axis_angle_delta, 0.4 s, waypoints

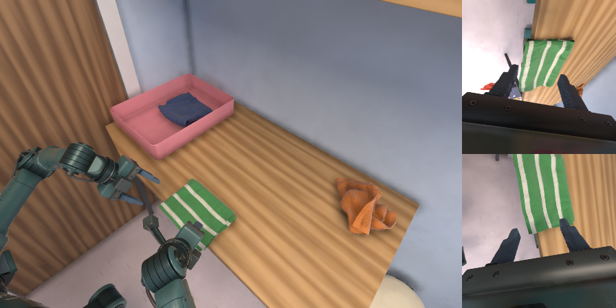R 464 -74 865, 49 40 -77, 84 1 53, 69. L 468 125 870, 49 -30 -82, 86 0 51, 69. Base. Camera 328 -340 1475, 51 47 -72, 70 -72 2

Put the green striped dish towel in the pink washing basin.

right position: 0.6 0.0 -10.0; rotation: 0.07 -1.00 0.04 26.2
left position: 0.1 -0.5 -10.5; rotation: -0.06 -1.00 -0.07 27.1
base: 0.0 0.0 0.0
